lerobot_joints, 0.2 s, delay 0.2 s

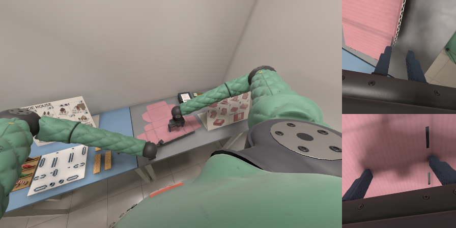R joints 68 60 -112 114 59 -59 69, 559 -332 15, 0 0 -100, -7 -100 0, 109. L joints 78 12 -130 121 34 -74 35, 470 -61 43, 37 -3 -93, -92 7 -37, 29. Torso joints 925. Base. Head -29 50. Camera 126 -38 829, 56 -31 -77, -49 -87 0
{"right_j1.pos": 68.3, "right_j2.pos": 60.0, "right_j3.pos": -112.0, "right_j4.pos": 113.7, "right_j5.pos": 59.4, "right_j6.pos": -58.7, "right_j7.pos": 68.6, "right_grip.pos": 100, "left_j1.pos": 78.0, "left_j2.pos": 12.2, "left_j3.pos": -129.9, "left_j4.pos": 120.7, "left_j5.pos": 34.0, "left_j6.pos": -73.8, "left_j7.pos": 35.1, "left_grip.pos": 27, "t1.pos": 924.8, "forward.pos": 0.0, "left.pos": 0.0, "turn_left.pos": 0.0, "pan.pos": -29.0, "tilt.pos": 50.1}

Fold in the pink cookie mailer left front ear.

{"right_j1.pos": 67.3, "right_j2.pos": 59.3, "right_j3.pos": -112.5, "right_j4.pos": 112.5, "right_j5.pos": 58.8, "right_j6.pos": -57.7, "right_j7.pos": 68.3, "right_grip.pos": 100, "left_j1.pos": 76.1, "left_j2.pos": 8.7, "left_j3.pos": -128.7, "left_j4.pos": 118.5, "left_j5.pos": 33.4, "left_j6.pos": -76.4, "left_j7.pos": 36.1, "left_grip.pos": 39, "t1.pos": 922.6, "forward.pos": 0.1, "left.pos": 0.3, "turn_left.pos": 0.1, "pan.pos": -29.0, "tilt.pos": 50.1}
